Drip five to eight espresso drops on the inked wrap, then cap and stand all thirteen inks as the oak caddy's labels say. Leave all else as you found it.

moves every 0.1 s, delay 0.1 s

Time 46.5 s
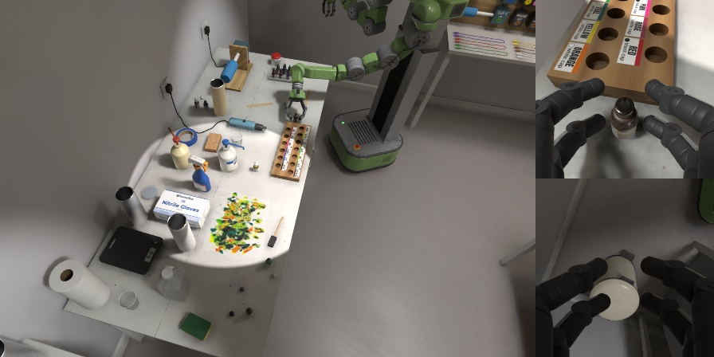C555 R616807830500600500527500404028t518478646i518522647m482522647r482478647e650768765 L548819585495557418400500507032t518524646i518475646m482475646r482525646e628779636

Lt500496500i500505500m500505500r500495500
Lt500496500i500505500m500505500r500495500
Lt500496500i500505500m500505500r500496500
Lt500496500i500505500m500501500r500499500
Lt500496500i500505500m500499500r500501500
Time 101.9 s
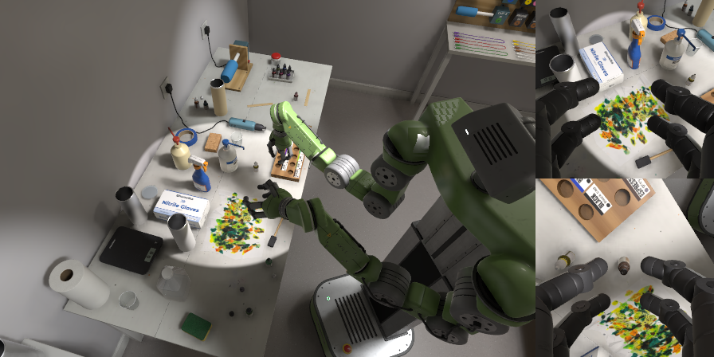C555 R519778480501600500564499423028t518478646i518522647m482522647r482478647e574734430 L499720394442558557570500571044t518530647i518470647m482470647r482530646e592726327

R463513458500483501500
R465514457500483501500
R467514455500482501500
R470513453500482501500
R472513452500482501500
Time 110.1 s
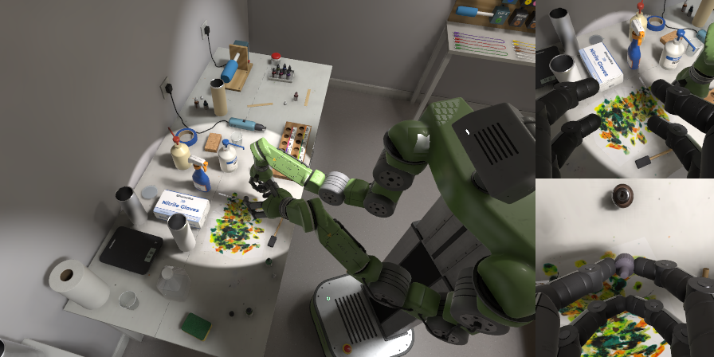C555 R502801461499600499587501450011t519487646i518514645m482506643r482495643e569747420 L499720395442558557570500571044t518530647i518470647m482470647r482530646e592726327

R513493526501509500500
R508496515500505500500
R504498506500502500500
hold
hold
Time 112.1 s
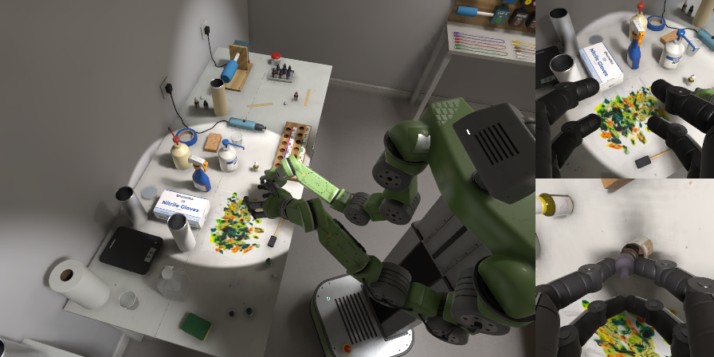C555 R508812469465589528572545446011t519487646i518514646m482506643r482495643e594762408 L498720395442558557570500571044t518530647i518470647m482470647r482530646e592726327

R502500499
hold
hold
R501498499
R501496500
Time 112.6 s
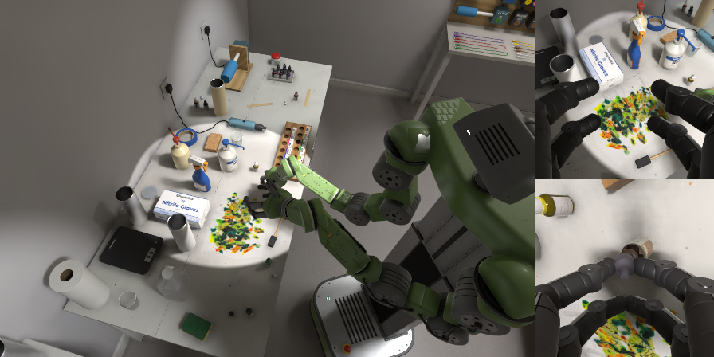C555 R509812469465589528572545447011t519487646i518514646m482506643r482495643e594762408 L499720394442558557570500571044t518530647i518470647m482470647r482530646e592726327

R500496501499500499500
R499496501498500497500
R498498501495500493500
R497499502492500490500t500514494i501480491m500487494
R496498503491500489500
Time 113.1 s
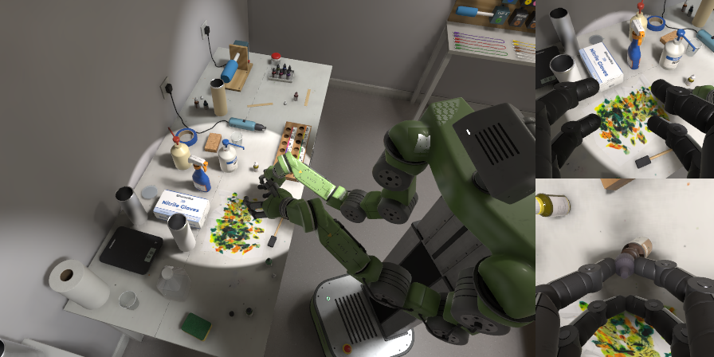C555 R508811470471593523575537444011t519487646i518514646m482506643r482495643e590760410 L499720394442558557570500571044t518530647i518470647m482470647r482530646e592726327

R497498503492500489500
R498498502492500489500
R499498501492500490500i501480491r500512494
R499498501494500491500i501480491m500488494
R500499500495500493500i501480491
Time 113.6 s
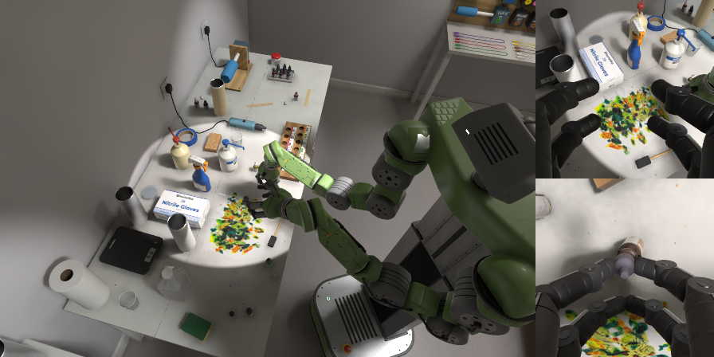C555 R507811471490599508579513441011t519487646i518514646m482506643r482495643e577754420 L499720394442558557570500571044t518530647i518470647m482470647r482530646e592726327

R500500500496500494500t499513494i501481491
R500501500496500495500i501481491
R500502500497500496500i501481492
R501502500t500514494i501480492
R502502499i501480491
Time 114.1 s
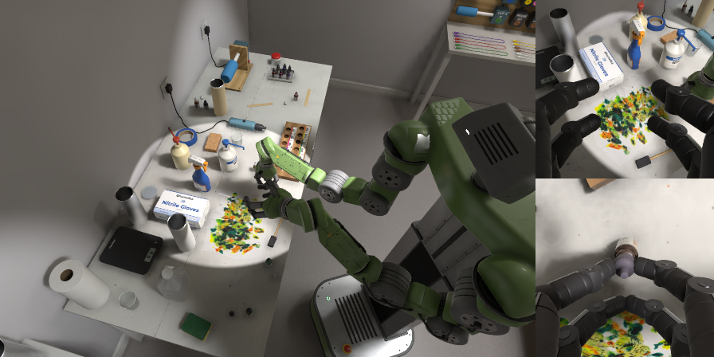C555 R506812471499600502580501440012t518487646i518514646m482506643r482495643e570750425 L499720394442558557570500571044t518530647i518470647m482470647r482530646e592726327

R503502498500502500500i501480491
R502502499500509500500i501480491
R500502501499519500500i501481491
R498502503499531500500i501481491
R497502504500540500500i501481492
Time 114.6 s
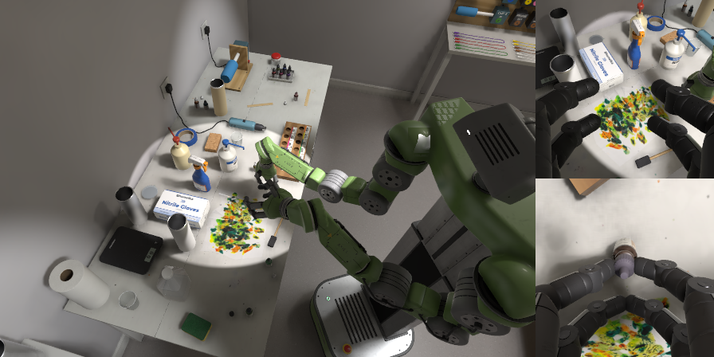C555 R506813472500600501567501426011t518487646i518514646m482506643r482495643e569750425 L499720394442558557570500571044t518530647i518470647m482470647r482530646e592726327

R498502505500544500500
R499501506500546501500i501480492
R501501506500546501500
R502501506500545500500
R502501505500537500500
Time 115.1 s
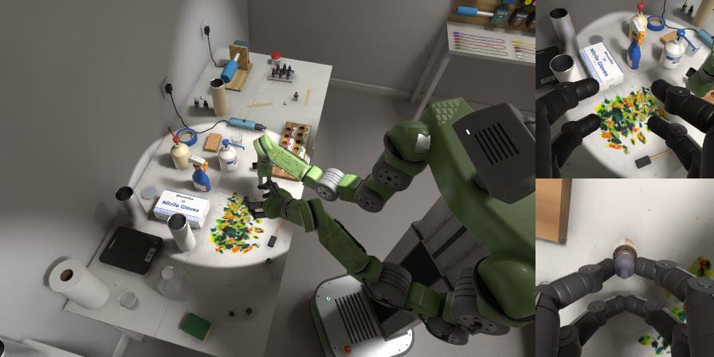C555 R505813475501600501495501400011t518487646i518514646m482506643r482495643e567751428 L499720394442558557570500571044t518530647i518470647m482470647r482530646e592726327

R503502504500527500500
R502502502500515501500
R502501500
hold
R502502499500500500500
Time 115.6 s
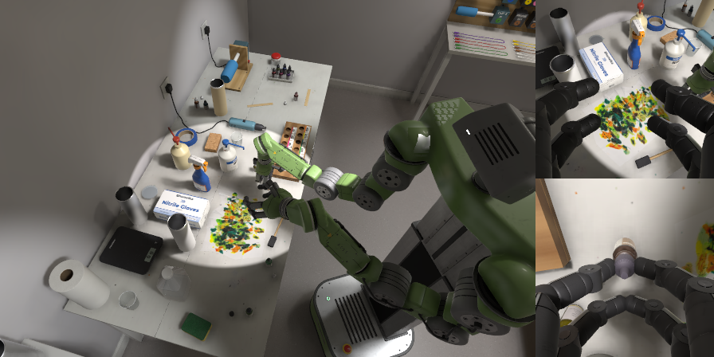C555 R505813476501600501463501407011t518487646i518514646m482506643r482495643e566752429 L499720394442558557570500571044t518530647i518470647m482470647r482530646e592726327

R501501499 L501500498t500499500i500502500m500501500r500499500
R501498498e500497500 L503505494500501500500i500501500e500509497
R501493496500497500500e501496498 L505511488501503500500e502517493
R501487487499489500500 L508522477501506500500
R501481475497479500500 L511531467501508501500
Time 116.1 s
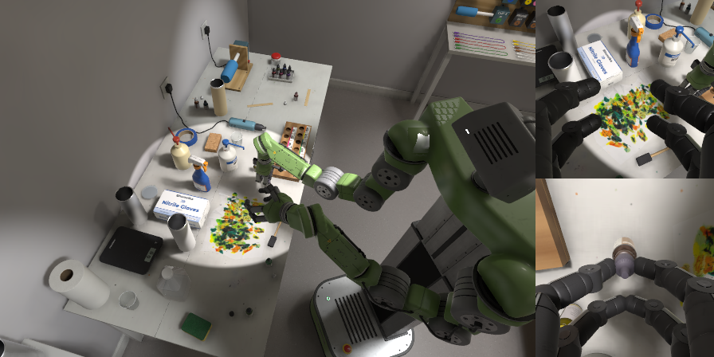C555 R505811475501600500466501406012t518487646i518514646m482506643r482495643e566751429 L500724391444558559572499569042t518529647i518471647m482471647r482529646e592729326

R502480458495466500500 L513537461501509501500
R502481446494456500500 L513540459502510501500
R503483440493450501500 L513541460502510501500
R504484438492447502500 L513542460502510501500
R506485439491446503500t500513495i500481492m500489495r500511495 L513542460502510500500
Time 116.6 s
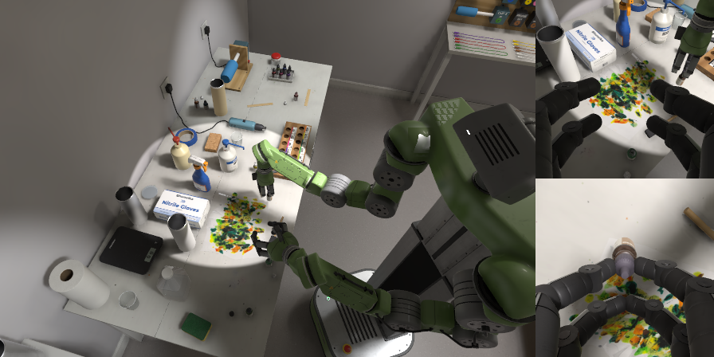C555 R506802450503600493536492407012t518487646i518514646m482506643r482495643e571749420 L506744371454555570583499556042t518529647i518471647m482471647r482529646e602741313

R507484440491447504500 L513541460502510501500
R508483440490447506500 L513542460502510501500
R509483441490447507500t500512494i500482492m500490495r500510495 L513542460502510501500
R510483442490447508500t500511495i500483493m500491496r500509496 L513541460502510501500
R510483444489447509500i500484493r500508496 L512541460502510502500
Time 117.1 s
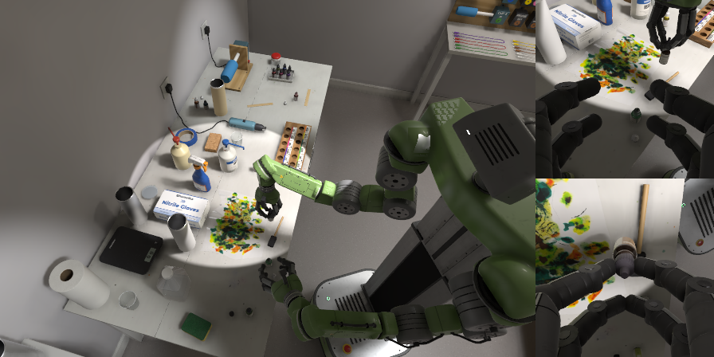C555 R510794419506598481597490478012t518487646i518514646m482506643r482495643e578744409 L513766351466551579592499540042t518529647i518471647m482471647r482529646e609748306

R510484446489448511500 L511538464502509502500
R510484448488448512500r500509496e509495491 L510533469502507501500
R509485449488448513500e505502492 L508523478501505500500e496503495
R508485450488449514500e503502493 L505513488501503500500e495503496
R507486452488449516500 L502505495500502500500e497502498
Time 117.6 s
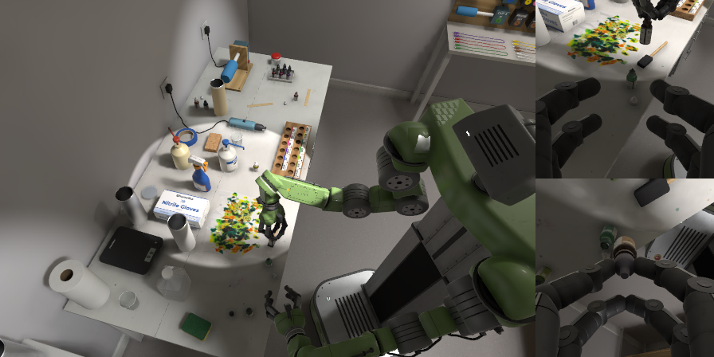C555 R514786391509595470574514566012t518487646i518514646m482506643r482494644e584741404 L518782335475547585596500528042t518529647i518471647m482471647r482529646e608752301

R506486452487450517500e500501494 Le499501499
R504487452487450518500e496506494 Le499499500
R503488454487452519500e493506493 Le499498500
R501489457488455519500
R500490462489461517500 L501500501
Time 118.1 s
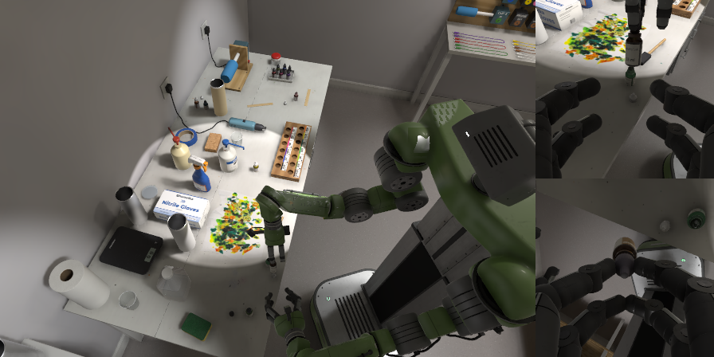C555 R516779366511590459488543590012t518487646i518514646m482506643r482494644e584742400 L518783334477547585596500527042t518529647i518471647m482471647r482529646e607752301

R500494473492472512500 L500503506
R500496483494483508500 L498506513
R501498493497493504500 L496508518
L496510520
R501499501 L496509518
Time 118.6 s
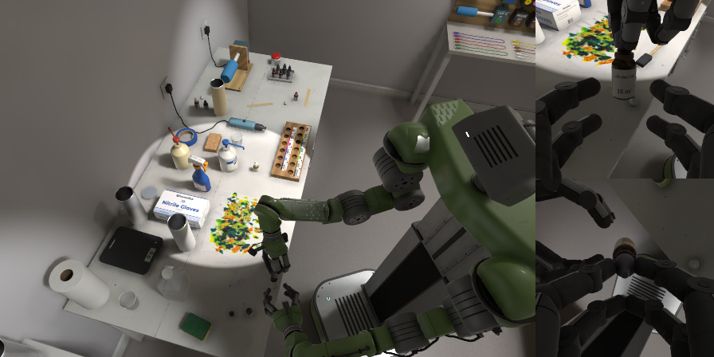C555 R516777356513588454451546574012t518487646i518514646m482506643r482494644e581742398 L516786340477547585596499527042t518529647i518471647m482471647r482529646e607753302

L497507513t500497500i500503500m500503500r500498500
L499504507t500491500i500509500m500509500r500492500
L500501504t500488500i500513500m500512500r500488500
Lt500487500i500513500m500513500r500488500
Lt500494500i500508500m500511500r500488500
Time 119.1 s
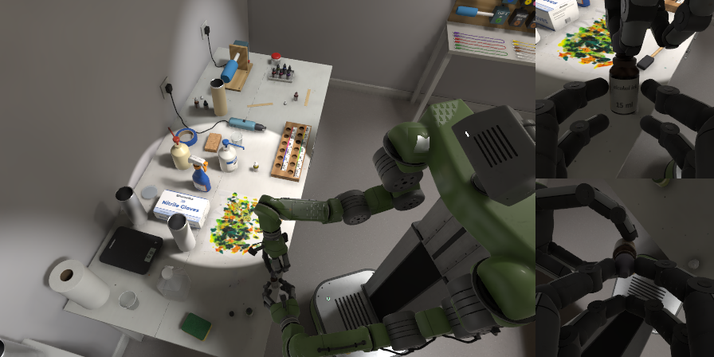C555 R516776356513588454451546574012t518487646i518514646m482506643r482494644e581742398 L515789345477547585596499527023t518519647i518480647m482480647r482521647e606754303

Lt500500499i500501499m500506499r500495500
Lm500504500r500495500
Lt500485494i500520492m500515493r500486493
Lt500473488i500535482m500529483r500471483
R501500500500501500500 Lt500465481i500547470m500538472r500463473
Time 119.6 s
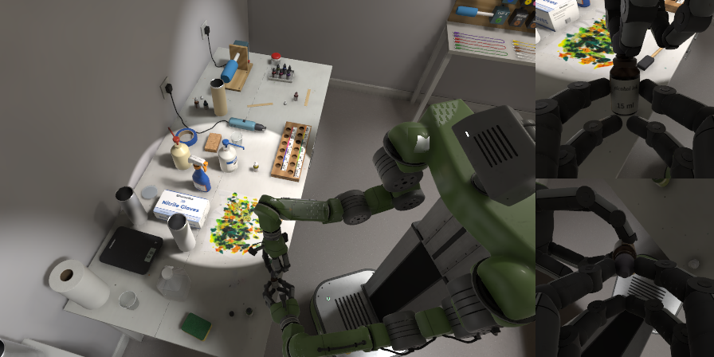C555 R516776356513588454451546574012t518486646i518514646m482506643r482494644e581742398 L515789345477547585596500527019t518517646i518482647m482494644r482507644e606754303

R502499498501509496500 Lm500533476r500468477
R502499497503520490500
R502498495504532483500t501511495i499483493 Lt500468482r500469478
R502497493506541478500 Li500546471m500531477
R501496492507546476500i499483493
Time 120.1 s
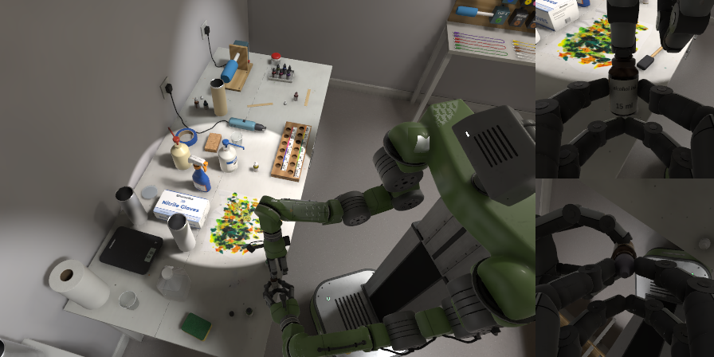C555 R516776354512588454487548587012t518486646i518514646m482506643r482494644e581743398 L515789345477547585596499527017t518515646i518482647m482496643r482505642e606754303

R500496492507547476500i499483493r500510495 L501499500
R498497493506547476500t500512495i499483492m500490495
R497498494506547476500i499482492
R495498495507547476500i499482492
R494498496507547475500 Lt500469483i500545472m500531478r500470479
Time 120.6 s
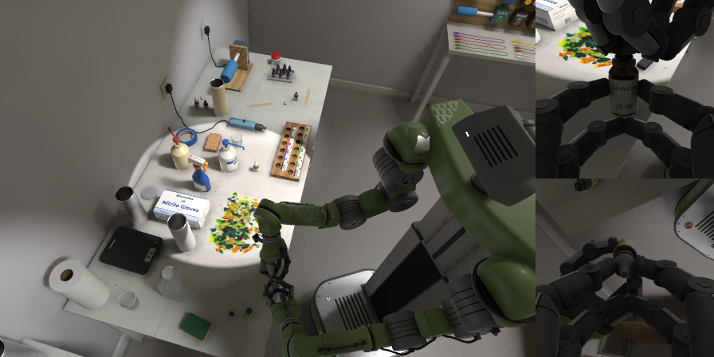C555 R515774351512588454574523563012t519486646i518514646m482506643r482494643e578747396 L515789345477547585596499527017t518515646i518482647m482496643r482505642e606754303

R493499496506547475500i499482493
R493500498506547476500i499482493
R493501500507547476500i499482493e492502498
R494501501507547476500i499482492e492500499
R494502502507547476500e493501499 Le499500500
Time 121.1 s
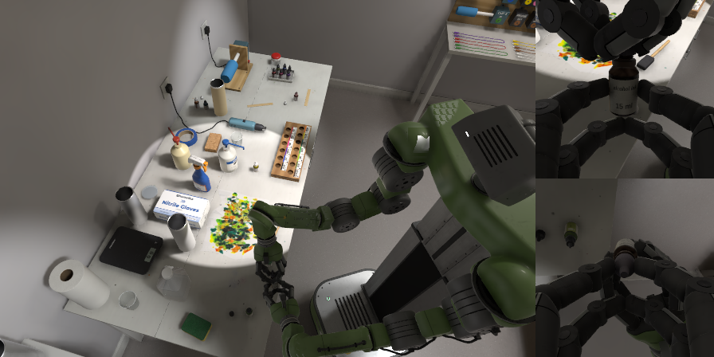C555 R511775349512588455597479485012t519486646i518514646m482506643r482494643e573749395 L515789345477547585596499527018t518515646i518482647m482496643r482505642e606754303

R494503503507547476500e493502500 Le499499500
R495503505507547476500e496499501
R497503506507547476500e497501502
R498503507507548476500e499501502
R500504507506547476500t500515493i499478490m500486493r500514493e499502502
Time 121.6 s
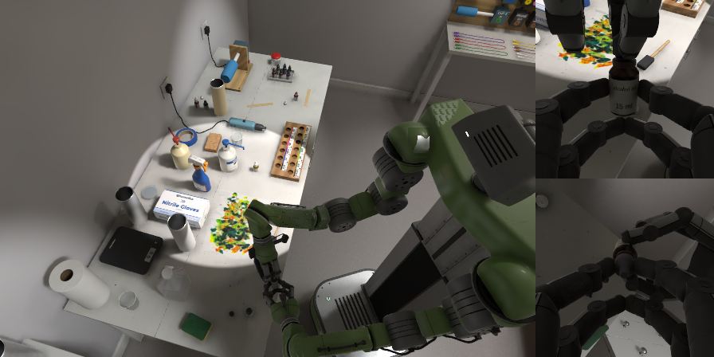C555 R508776352513589455536454419012t519486646i518514646m482506643r482494643e570749395 L515789345477547585596500527018t518515646i518482647m482496643r482505642e606753303

R501503507506547476500t500525487i499466480m500474483r500526483e502500503
R503504507507547476500t500529483i499460474m500468477r500532477e502502503
R504503507507547476500t500530482i500459472m500467476r500533476e503502502
R506503506507547476500i500458472e505501503
R507501505506547476500e506498503 Le500503500
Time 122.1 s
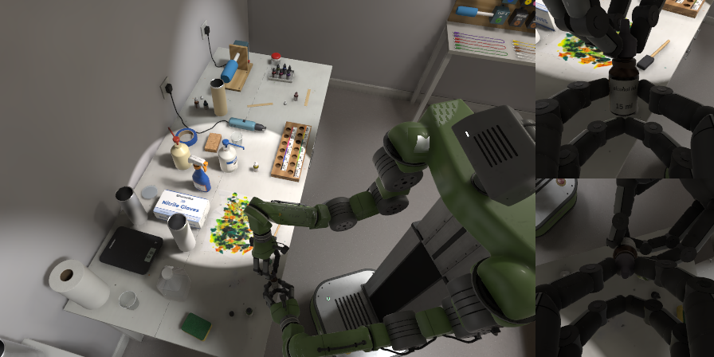C555 R509778355513588455444469423010t519488645i518514646m482505643r482495643e571750396 L515789345477547585596500527018t518515646i518482647m482496643r482505642e606753303

R508501505506547476500e507499502
R508500503507547475500e507501502
R508499502507546476500e506501501
R507499501505537481500e505501501
R506499500504527486500
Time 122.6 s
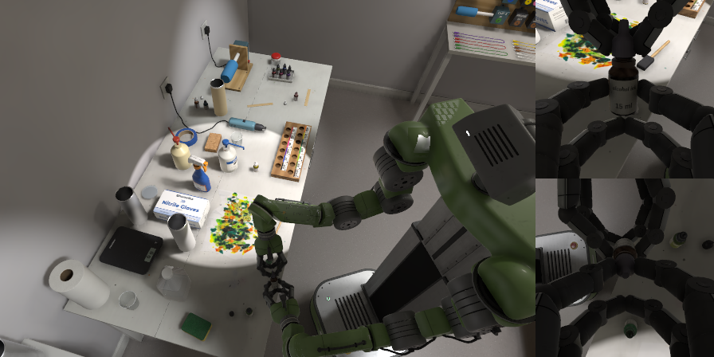C555 R512779357513588454401510491010t519488645i518514646m482505643r482495643e575750397 L515789345477547585596499527018t518515646i518481647m482496643r482505642e606754303

R504499500502515492500
R502500500501506497500
hold
R501499500 Lt500471484i499546471m500530479r500471480
R501499500500501499500
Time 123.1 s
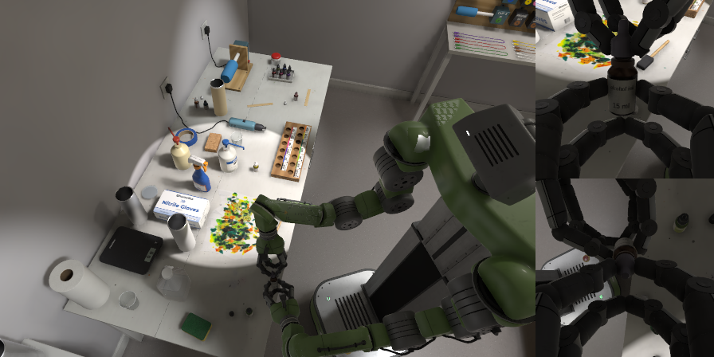C555 R513779357513588454403520510010t518488645i518514646m482505643r482495643e576751398 L515789345477547585596499526018t518514646i518481647m482496643r482505642e606754303

R503499500501508496500
R504499499502515492500
R503499499502512494500
Li499547470r500470480
hold
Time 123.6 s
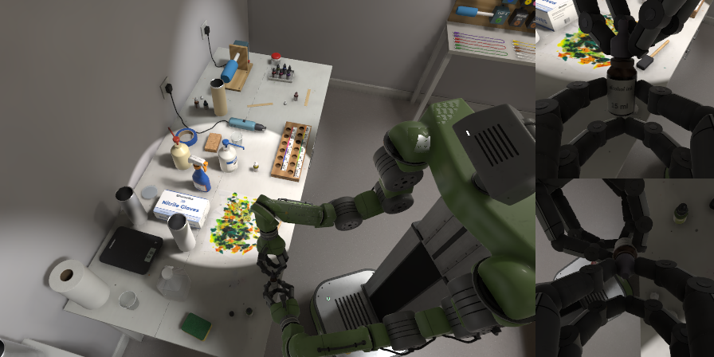C555 R514778357513588454407527525010t518488645i518514646m482505643r482495643e576752397 L515789345477547585596499526017t518514645i518480648m482496643r482505642e606754303

Lt501472485i499548468m500531478r500470479
Lt501478490i499539479m500524485r500476486
R502499500500501499500 Lt500492497i500515495m500509496r500491496
Lt499500500i500499500m500499500r500500501
Lt499501500i500499500r500501500
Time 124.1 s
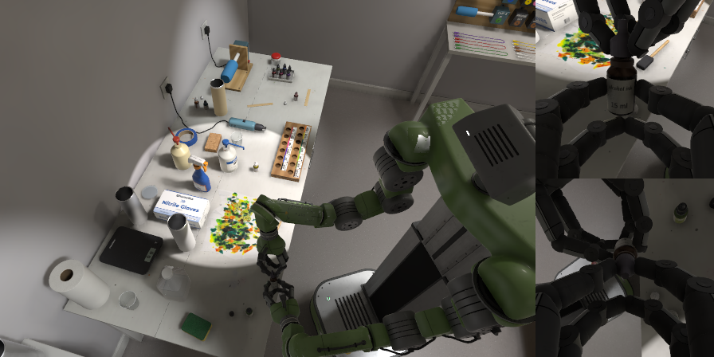C555 R514778357513588454407527525010t518488645i518514646m482505643r482495643e576752397 L515789345477547585596499526019t518514646i518479648m482495643r482506643e606754303

Lt500502500i500499499m500499499r500501499
Lt500502499i500499499m500499499r500502499
Lt500506500i500496499m500493501r500508501
Lt501513500i500492499m500483502r500516502
Lt501513501i500495499m500482503r500516503
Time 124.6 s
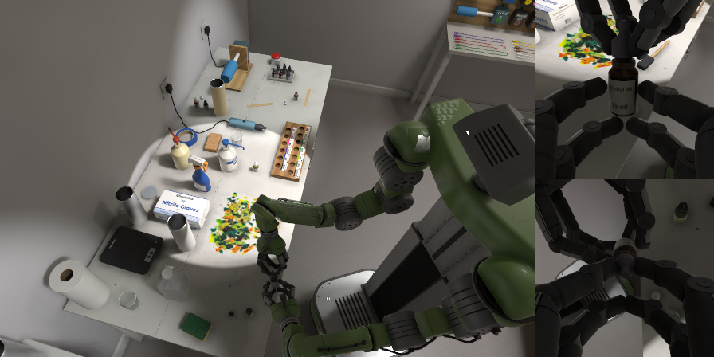C555 R514778357513588454407527526010t519488645i518514646m482505643r482495643e576752397 L515789345477547585596500527028t518520646i518476647m482490643r482511643e606754303

Lt501506500m500486502r500513502
Lt500500501
Lr500504501
R500499501 Lm500498501
R500497503 L502498498
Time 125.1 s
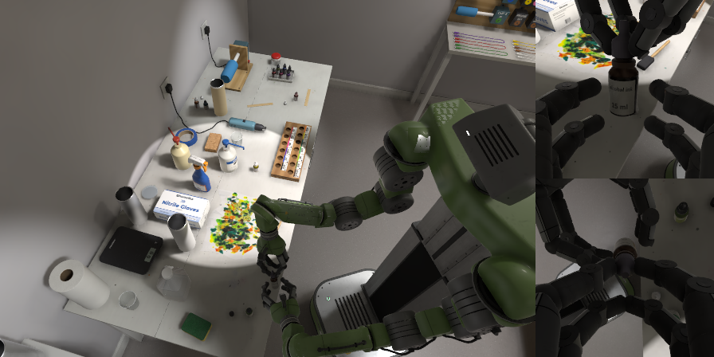C555 R514778357513588454407527526010t519488645i518514646m482505643r482495643e576752397 L515789345477547585596500527040t518528647i518472647m482473646r482527646e606754303

R499495508 L503496494
R496495519502502500500 L504494489
R492496530504504499500 L505492486
R490499540505506498500 L505491485
R489502548506507498500 L505492487
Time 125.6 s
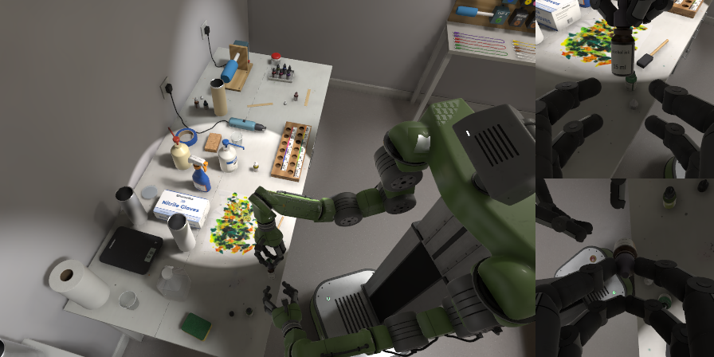C555 R511777366513589457409528530010t519488645i518514646m482505643r482495643e576747399 L516786340476547585596500527040t518528647i518472647m482472647r482527647e607753302

R491504553506508498500e499482512 L503494490e500500498
R494505554506509498500e500489507 L502496495e500502499
R498505555507509499500
R501505555507508499500 L502500499
R504503554507508498500
